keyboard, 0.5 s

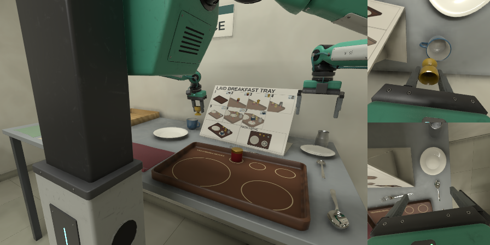R 506 148 716, 0 100 0, 86 0 -50, 110. L 92 220 1146, 16 97 20, -77 0 63, 44. Base. Camera 335, 0 25 97, 100 0 0

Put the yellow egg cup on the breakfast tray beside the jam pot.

L> a52 r11 s91 e1 x2
